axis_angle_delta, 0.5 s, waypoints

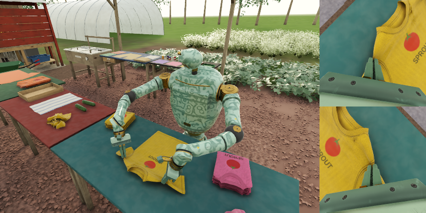R 660 -163 50, 23 34 -91, 88 -46 5, 3. L 664 137 54, 24 -36 -90, -89 -46 -5, 3. Base. Camera 1125 462 786, -71 -52 -48, -59 81 -2

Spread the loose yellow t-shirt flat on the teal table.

right position: 0.9 -0.1 7.2; rotation: -0.32 -0.76 0.57 7.7; gripper: 0.2
left position: 0.6 -0.3 7.3; rotation: 0.33 -0.74 -0.59 7.9; gripper: 0.0
base: 0.0 0.0 0.0
